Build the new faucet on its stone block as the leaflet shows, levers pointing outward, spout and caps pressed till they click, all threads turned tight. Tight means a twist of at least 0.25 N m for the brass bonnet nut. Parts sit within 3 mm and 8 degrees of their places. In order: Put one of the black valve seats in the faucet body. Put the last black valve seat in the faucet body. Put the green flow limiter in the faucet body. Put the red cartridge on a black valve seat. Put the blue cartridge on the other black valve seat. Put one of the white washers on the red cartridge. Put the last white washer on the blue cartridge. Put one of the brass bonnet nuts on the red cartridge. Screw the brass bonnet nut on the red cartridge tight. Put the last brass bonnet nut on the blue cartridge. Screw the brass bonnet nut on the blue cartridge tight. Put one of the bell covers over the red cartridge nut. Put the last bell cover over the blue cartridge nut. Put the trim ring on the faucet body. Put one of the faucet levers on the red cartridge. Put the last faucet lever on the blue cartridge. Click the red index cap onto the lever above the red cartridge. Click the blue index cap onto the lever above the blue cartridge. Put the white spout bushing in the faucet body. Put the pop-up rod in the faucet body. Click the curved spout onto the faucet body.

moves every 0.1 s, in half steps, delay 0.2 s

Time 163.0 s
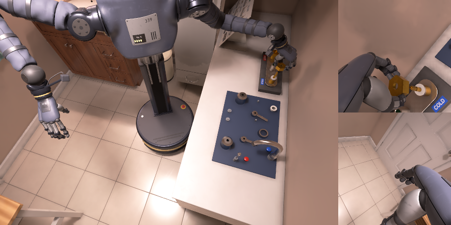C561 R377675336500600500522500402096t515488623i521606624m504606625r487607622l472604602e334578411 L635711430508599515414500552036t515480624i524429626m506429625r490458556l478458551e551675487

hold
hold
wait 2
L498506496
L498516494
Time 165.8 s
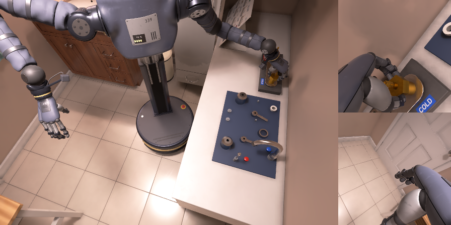C561 R377675336500600500522500402096t515488623i521606624m504606625r487607622l472604602e334578411 L635732430509599515414500552036t515480624i524429625m506429625r490458556l478458551e546681483

hold
hold
hold
hold
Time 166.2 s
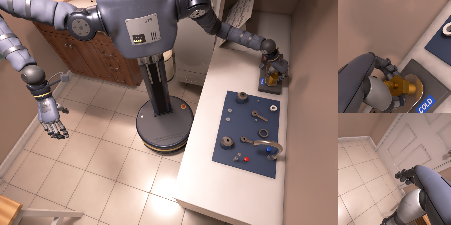C561 R377675336500600500522500402096t515488623i521606624m504606625r487607622l472604602e334578411 L635732430509598515414500552036t515480624i524429625m506429625r490458556l478458551e546681483

hold
L498502502500514500500
L498502502500528500500
L498502502500534502500
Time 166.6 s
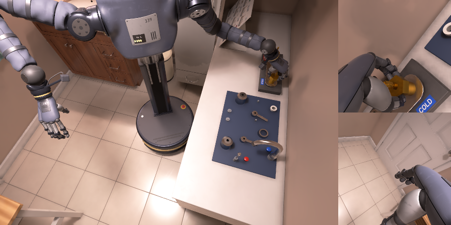C561 R377675336500600500522500402096t515488623i521606624m504606625r487607622l472604602e334578411 L635732430509599514415500552036t515480624i523429626m506429625r490458556l478458551e546681483

L498502502500534502500
L498502502500534500500
L498502502500534500500
L498502502500534500500
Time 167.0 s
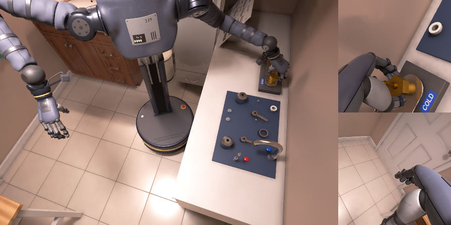C561 R377675336500600500522500402096t515488623i521606624m504606625r487607622l472604602e334578411 L635732430512599512430500572036t515480624i523429626m506429625r490458556l478458551e550674489

L498502502500534500500
L498502502500534500500
L498502502500534502500
L498502500500532502500
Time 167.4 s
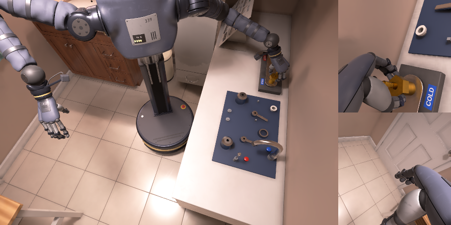C561 R377675336500600500522500402096t515488623i521606624m504606625r487607622l472604602e334578411 L634732430515598508451500587036t515480624i523429626m506429625r490458556l478458551e555666493

L498502500500530500500t502486498i499507499m500507498r500499500
L500502500500520500500t501495499i500502499m500502499
Lt500501500i500499500m500499500r500501500
Lt500502500i500498500m500498500r500501500
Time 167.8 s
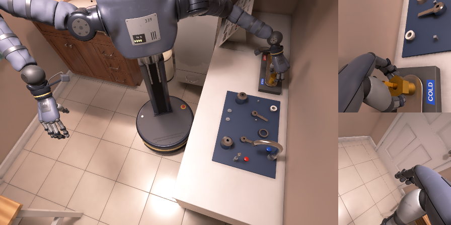C561 R377675336500600500522500402096t515488623i521606624m504606625r487607622l472604602e334578411 L634732430517598505471500596036t515480624i523429626m506429625r490457556l478458551e559663494

Lt500503500i500497500m500497500
Lt500504500i500496500m500496500
L500500500t500510500i500489500m500489500r500500503l500502503
Lt500507500r500501504l500501503
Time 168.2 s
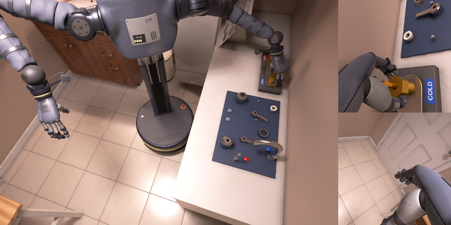C561 R377675336500600500522500402096t515488623i521606624m504606625r487607622l472604602e334578411 L634732430516599505473500596042t516483624i523426625m506426625r490458556l478458551e559663493

Lr500501508l501502505
Ll500501502
L502500498500502502500l500500502
L510500493500508510500r500500502l501501503
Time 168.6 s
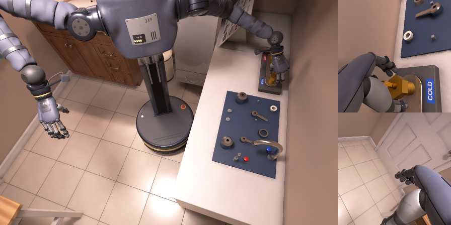C561 R377675336500600500522500402096t515488623i521606624m504606625r487607622l472604602e334578411 L634732430516599505473500596059t515490624i523416626m506416625r490459562l478460555e559663493

L521502487497514518500
L527502481495518522500l501501503
L527502479495520520500
L522498469497526512500t499497500l500500501
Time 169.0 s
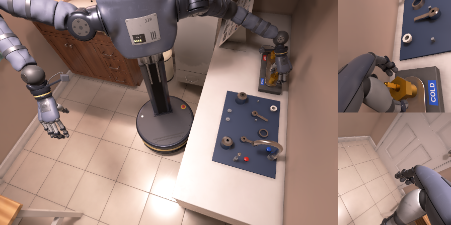C561 R377675336500600500522500402096t515488623i521606624m504606625r487607622l472604602e334578411 L637733428508600502480499598061t516491624i523416626m506416625r490460566l479461558e564663489

L512498459500532504500t498495500
L496498454500532500500t499492500
L478498455500526500500t502490501
L462498466500514500500t505490501
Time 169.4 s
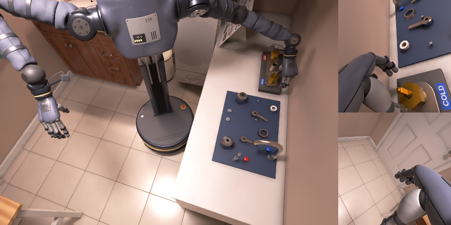C561 R377675336500600500522500402096t515488623i521606624m504606625r487607622l472604602e334578411 L640733422500600500500500600066t512497624i523416626m506416625r490460566l479461559e574662478

L451500482t507492501
L450502506t509496501
L457502526t509502500
L472504541t507505500
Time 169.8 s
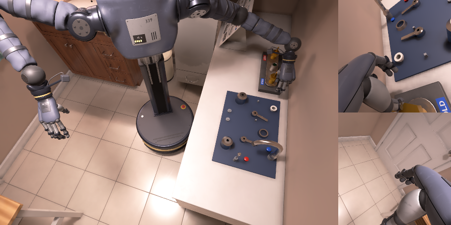C561 R377675336500600500522500402096t515488623i521606624m504606625r487607622l472604602e334578411 L633732415500600500510500600052t511483624i523416626m506416625r490460566l479461559e574663477

L492504548t503508500e485492527
L512504547t500510500
L530504536500500500500t497511500
L541502518t495509500
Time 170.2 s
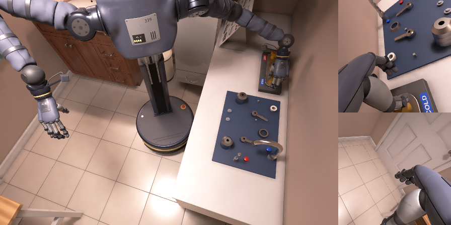C561 R377675336500600500522500402096t515488623i521606624m504606625r487607622l472604602e334578411 L628732423500600500509500600053t522484624i523416626m506416625r490460566l479461559e569662484

L546500498t493506500
L541500478t492502500
L530500461t492498500
L508500454t493494500
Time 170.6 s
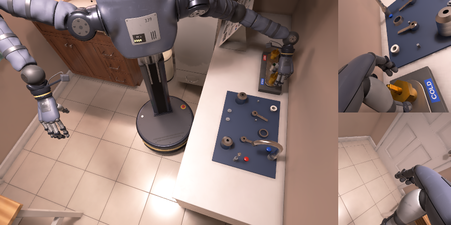C561 R377675336500600500522500402096t515488623i521606624m504606625r487607622l472604602e334578411 L636733426500600500509500600067t519498624i523416626m506416625r490460566l479461559e573661480

L488500455t497491500
L468500466t501490501
L455498480t506490501
L450500504t509493501
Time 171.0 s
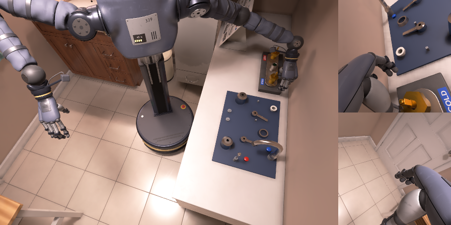C561 R377675336500600500522500402096t515488623i521606624m504606625r487607622l472604602e334578411 L638733417500600500510500600065t506496623i523416626m506416625r490460566l479461559e576662474

L455504526t511498501
L470506543t510503501
L490504550t507508501
L514504549t503510500
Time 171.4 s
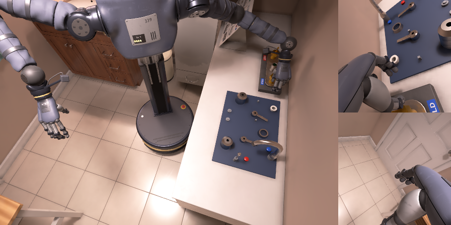C561 R377675336500600500522500402096t515488623i521606624m504606625r487607622l472604602e334578411 L629732418501600500510500599050t514481624i523416626m506416625r490460566l479461559e571663480

R504498500 L530504538t498511500e512490497
L541504516t496509500
L546502496t493506500
L541500478t492502500
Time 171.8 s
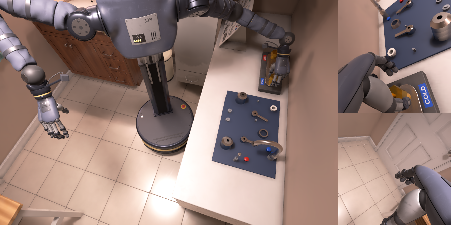C561 R377675336500600500522500402096t515488623i521606624m504606625r487607622l472604602e334578411 L632733427500600500509500600060t522491624i523416626m506416625r490460566l479461559e570662483

L528500463t492498500
L508500454t494494500
L492500456t497491500
L487498471t501489500
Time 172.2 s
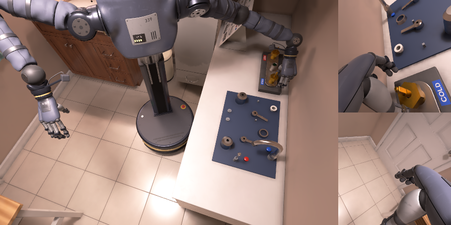C561 R377675336500600500522500402096t515488623i521606624m504606625r487607622l472604602e334578411 L639733422500600500509500600069t513500624i523416626m506416625r490460566l479461559e576661476

R496502500 L491498488t505489500
Lt507492500
Lt507494501
Lt508497501
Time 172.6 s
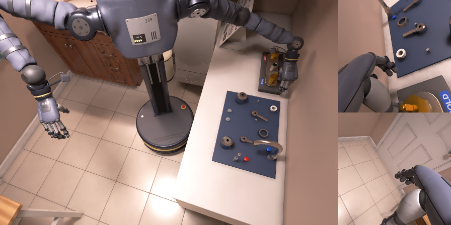C561 R377675336500600500522500402096t515488623i521606624m504606625r487607622l472604602e334578411 L638733417500600500510500600059t509490623i523416626m506416625r490460566l479461559e576662474

Lt507499501
Lt507501501
Lt506502501
Lt506503500
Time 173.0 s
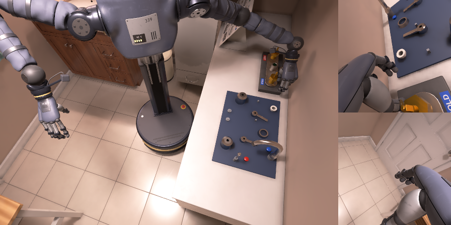C561 R377675336500600500522500402096t515488623i521606624m504606625r487607622l472604602e334578411 L638732417500600500510500600055t513486624i523416626m506416625r490460566l479461559e576662474

Lt506504500
L482504499t506505500
L464502494t506506500
L454502506t506507500
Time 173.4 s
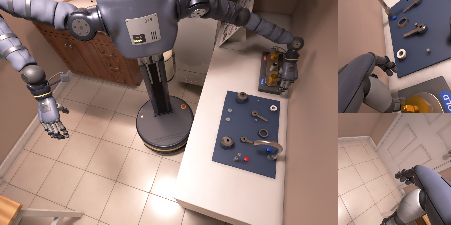C561 R377675336500600500522500402096t515488623i521606624m504606625r487607622l472604602e334578411 L638732416500600500510500600055t515486624i523416626m506416625r490460566l479461559e576662474

L453502522t506508500
L466504538t504510500
L486506549t500510500
L508506546t497509500
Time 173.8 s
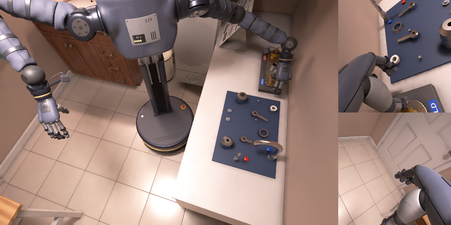C561 R377675336500600500522500402096t515488623i521606624m504606625r487607622l472604602e334578411 L629732417500600500510500600056t521487624i523416626m506416625r490460566l479461559e572663480

L526504539t495507500
L537500522t495501500
L542500502t496496500
L539500482t496494500
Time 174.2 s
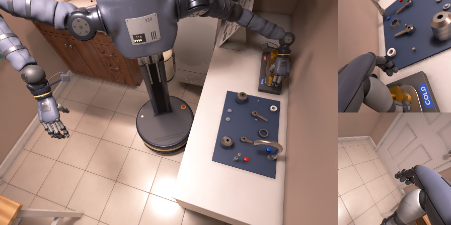C561 R377675336500600500522500402096t515488623i521606624m504606625r487607622l472604602e334578411 L632733427500600500509500600066t518496624i523416626m506416625r490460566l479461559e569663483

L530500467t497493500e532492464
L512500459t498492500
L494500454t500490500
L472498461t503489500
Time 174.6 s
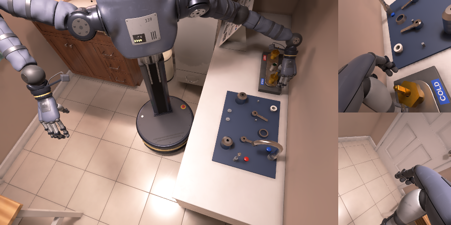C561 R377675336500600500522500402096t515488623i521606624m504606625r487607622l472604602e334578411 L639733423500600500509500600066t513497624i523416626m506416625r490460566l479461559e575661476

L455498474t506490501
L450500498t508494501
L453502520t508499501
L466504536t508504501
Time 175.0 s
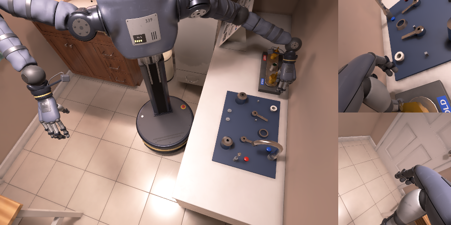C561 R377675336500600500522500402096t515488623i521606624m504606625r487607622l472604602e334578411 L634733415501600500510500599053t510484624i523416626m506416625r490460566l479461559e575662476

L482506549t506508501
L504506548t503511501
R502498500 L524506543t499513500
L539504526t495513500
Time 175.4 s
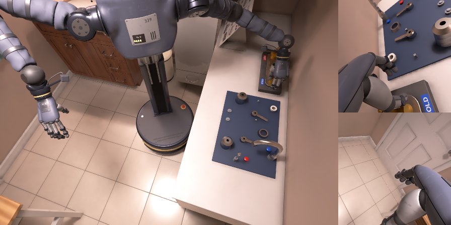C561 R377675336500600500522500402096t515488623i521606624m504606625r487607622l472604602e334578411 L628732422500600500510500600049t521480624i523416626m506416625r490460566l479461559e569662483

L548502506t492511499
L545500484t490506499
L534500466t489500500
L512500457t493496500
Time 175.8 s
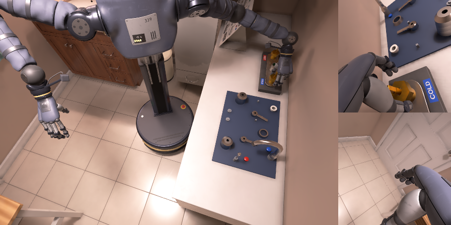C561 R377675336500600500522500402096t515488623i521606624m504606625r487607622l472604602e334578411 L636733427500600500509500600067t521498624i523416626m506416625r490460566l479461559e572662480

L492498456t497495500
L472498463t500491500e496500510
L457498474t505490501
L450500495t509491501
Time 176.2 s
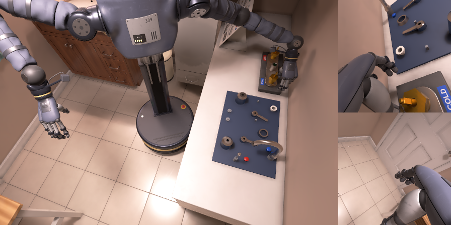C561 R377675336500600500522500402096t515488623i521606624m504606625r487607622l472604602e334578411 L638733418500600500510500600068t507499623i523416626m506416625r490460566l479461559e576662474

L449502517t513494502
L458504538t515499502
L475506553t516507502
L505504552t508509501
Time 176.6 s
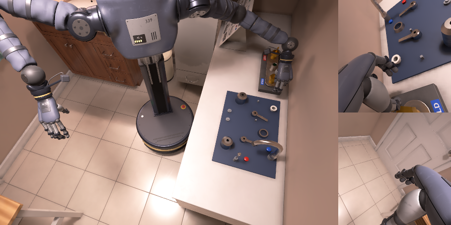C561 R377675336500600500522500402096t515488623i521606624m504606625r487607622l472604602e334578411 L630733417501600500511500599051t511482624i523416626m506416625r490460566l479461559e573662480

L526508547t502512500
L539502522t497507500
L546500500t493505500
L539500480t493501500
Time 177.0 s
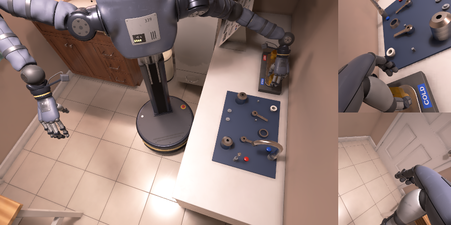C561 R377675336500600500522500402096t515488623i521606624m504606625r487607622l472604602e334578411 L631733427500600500509500600059t523489625i523416626m506416625r490460566l479461559e570662484

L532498466t491497500
L512498457t493493500
L492498452t496490500
R498502500 L474498455t498485500
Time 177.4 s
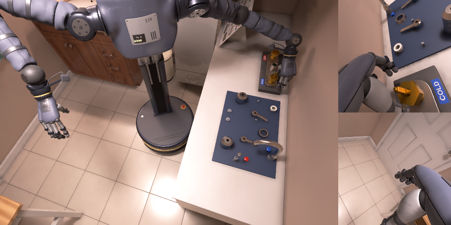C561 R377675336500600500522500402096t515488623i521606624m504606625r487607622l472604602e334578411 L639733423500600500509500600069t515500624i523416626m506416625r490460566l479461559e576662476

L458496462t503480500
L449500485t510483500
L447502513t515488501e472498545
R498500502 L462502538t513496501
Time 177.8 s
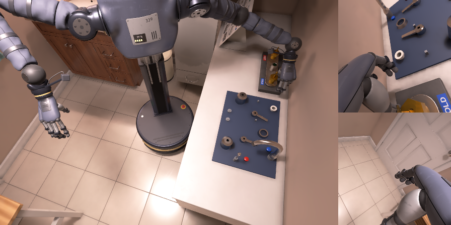C561 R377675336500600500522500402096t515488623i521606624m504606625r487607622l472604602e334578411 L635733415501600500510500599059t501490622i523416626m506416625r490460566l479461559e575662476

L482504551t509502501
L506502546t501507501
R504498498 L524504541t497514501
L525502523t495512501
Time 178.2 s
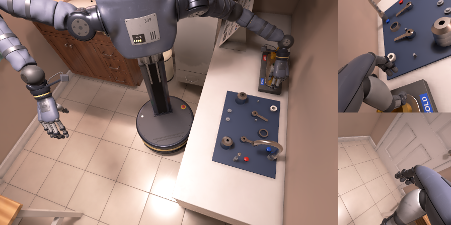C561 R377675336500600500522500402096t515488623i521606624m504606625r487607622l472604602e334578411 L628733423501600500510500600047t521478623i523416626m506416625r490460566l479461559e570662483

Lt491511500
R500500502 Lt488513500
Lt486514500
Lt485509499
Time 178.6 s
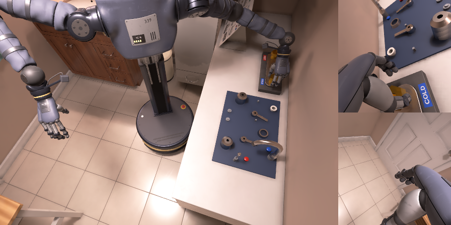C561 R377675336500600500522500402096t515488623i521606624m504606625r487607622l472604602e334578411 L631733426500600500509500600055t525486624i523416626m506416625r490460566l479461559e570662483

L502502498t497499500
L516498491t502495500
L541496482t505494501
L544498468t502494500
